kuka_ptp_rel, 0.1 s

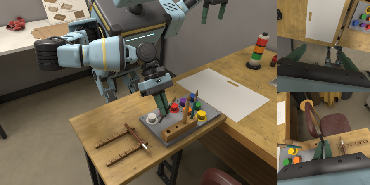R joints 139 43 -101 111 -113 74 -108, 604 -195 141, 62 -1 -79, 0 -100 2, 7. L joints 8 126 60 111 134 -103 52, 367 285 316, 0 0 -100, 0 -100 0, 110. Torso joints 357. Base. Camera 990 -563 610, -67 45 -59, 56 83 0

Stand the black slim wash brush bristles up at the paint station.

R: PTP_REL {A1 -0.62, A2 -1.04, A3 -0.34, A4 1.39, A5 -5.35, A6 0.22, A7 3.88}
R: GRIP(0.0)
